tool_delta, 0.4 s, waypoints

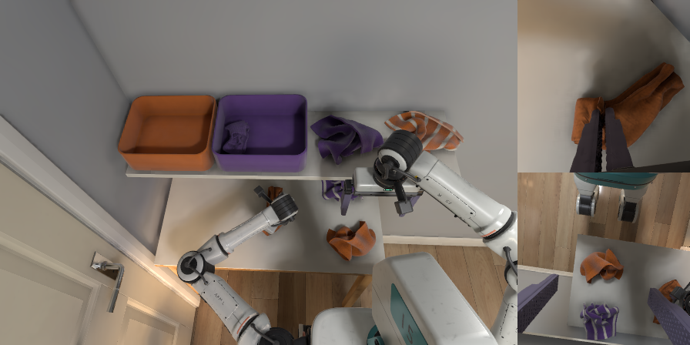R 213 809 363, 0 100 0, -100 0 6, 128. L -62 1130 487, -23 93 28, 56 -11 82, 6. Base. Camera 1923, -7 86 51, 100 8 0

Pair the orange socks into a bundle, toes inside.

R500500500500500500500 L498504503501502498501 B500500500
